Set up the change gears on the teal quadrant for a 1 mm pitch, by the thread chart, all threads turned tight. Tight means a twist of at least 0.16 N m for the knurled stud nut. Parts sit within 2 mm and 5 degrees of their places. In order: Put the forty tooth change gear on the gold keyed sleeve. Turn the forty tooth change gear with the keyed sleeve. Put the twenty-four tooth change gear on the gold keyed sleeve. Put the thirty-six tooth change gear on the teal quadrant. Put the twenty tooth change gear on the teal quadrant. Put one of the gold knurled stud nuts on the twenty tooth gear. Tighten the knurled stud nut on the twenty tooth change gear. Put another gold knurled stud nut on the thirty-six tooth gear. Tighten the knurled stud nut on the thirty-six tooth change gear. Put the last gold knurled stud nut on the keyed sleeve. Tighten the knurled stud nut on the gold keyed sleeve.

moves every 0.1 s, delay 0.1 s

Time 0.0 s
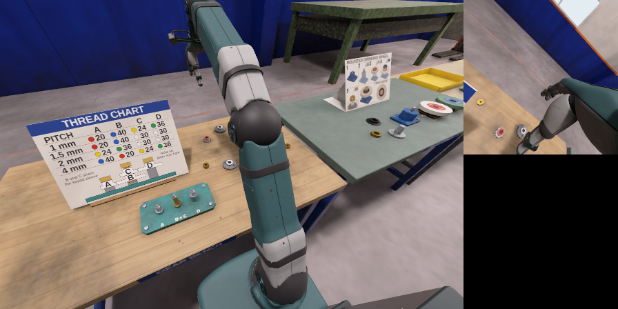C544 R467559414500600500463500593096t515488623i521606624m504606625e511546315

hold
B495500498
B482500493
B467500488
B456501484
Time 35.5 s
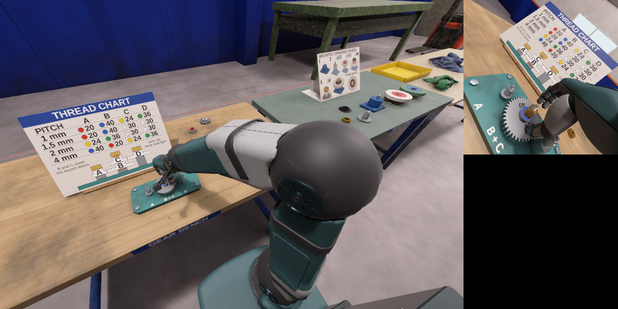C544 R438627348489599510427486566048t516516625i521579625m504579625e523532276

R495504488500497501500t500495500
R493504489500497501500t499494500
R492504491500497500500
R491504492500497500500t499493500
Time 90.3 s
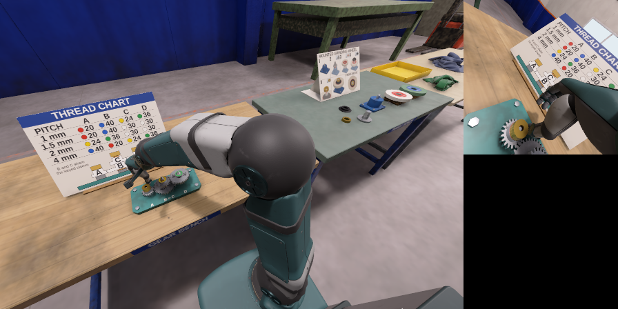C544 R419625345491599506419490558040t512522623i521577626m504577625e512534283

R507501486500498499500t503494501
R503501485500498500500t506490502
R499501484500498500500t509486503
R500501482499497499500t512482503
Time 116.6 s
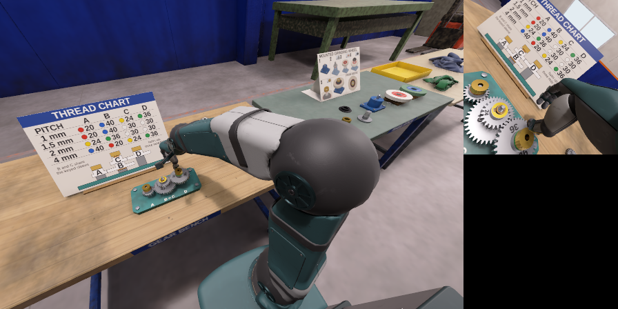C544 R445619360493599507434490575035t515527623i521577625m505577625e523532277

R513501492500501500500t496493501
R508501488500500500500t499490501
R503501486500498500500t502488502
R497501487500497499500t505487502
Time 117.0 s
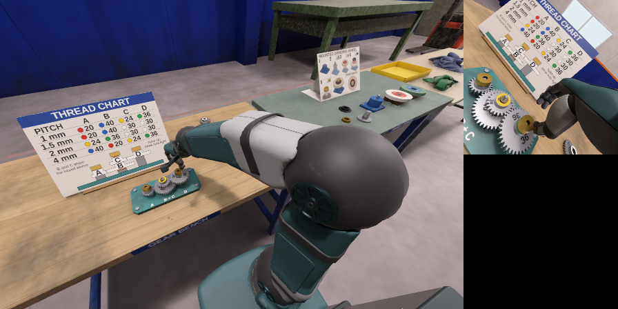C544 R448619356493599508434489574039t505522623i521577625m505577625e526532273

R491501489500497500500t509490502
R487501494499498500500t513495501
R486501500499498500500t515502501
R487500507t512508501
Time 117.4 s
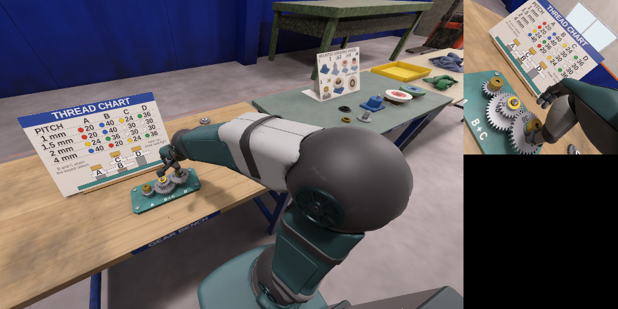C544 R444620353494600507431491571056t514505624i521577625m505577625e525532275

R491499512500501501500t507511500
R497500514500502501500t502513500
R503500514500503500500t498512500
R509500510500503500500t496508500
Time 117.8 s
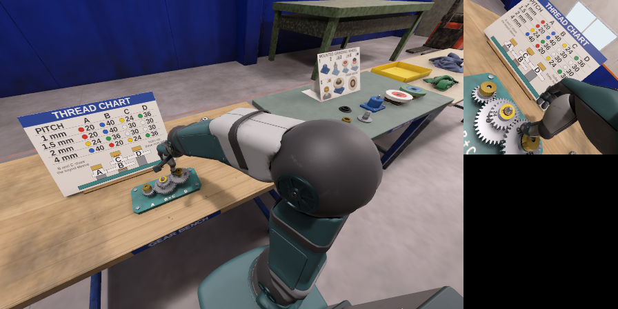C544 R442620359493600507433491573045t526517624i521577625m505577625e523533278

R513500506501502500500t494504500
R514500499501502500500t492499500
R513501492t490494500
R509501487500499500500t488489501
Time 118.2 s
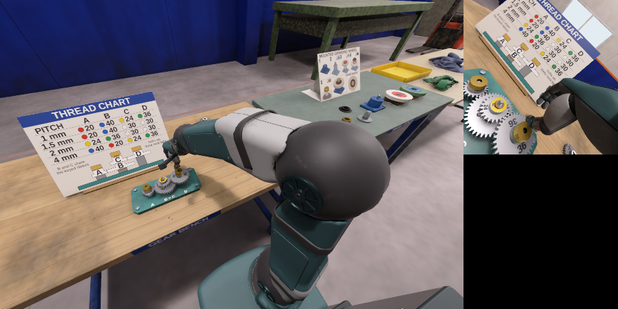C544 R447619359493599508435490575029t519532622i521577625m505577625e525532275

R504502485500498499500t491482502
R498502485499497499500t496477503
R493503486499497499500t501474503
R489503491500497500500t509477503
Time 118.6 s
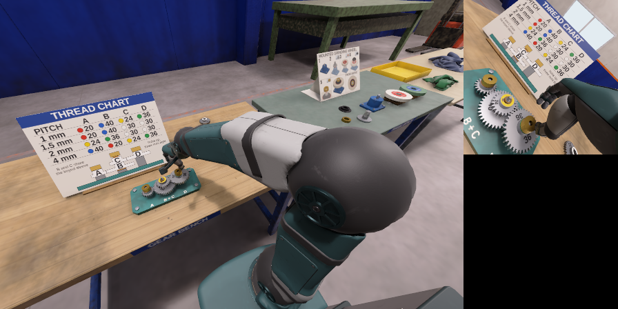C544 R446619354493600507432490573045t498517622i521577625m505577625e526532273

R485503497500498500500t516487502
R487501505t515499502
R492500512500501501500t511506501
R497500514500502501500t507511501
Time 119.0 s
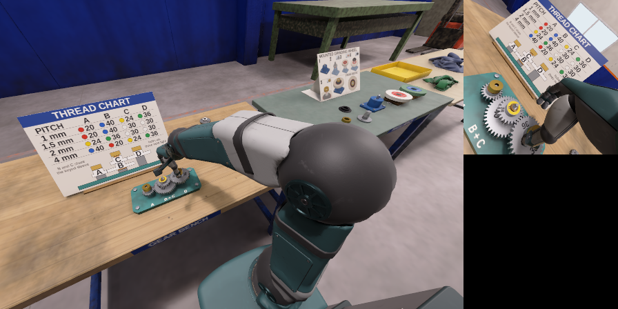C544 R442620356493600507431491572062t519499624i521577625m505577625e523532277

R502500515500503500500t502515500
R508501512500503500500t498518500
R512500507501502501500t492519500
R514500501501501500500t487516501
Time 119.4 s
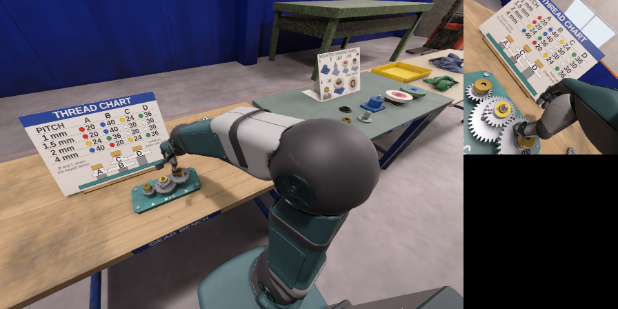C544 R445620360493600507435490575049t539513623i521577625m505577625e524532278

R513501495t481511501
R509502489t479499502
R503502484500497500500t482489503
R496502483500496499500t481482503
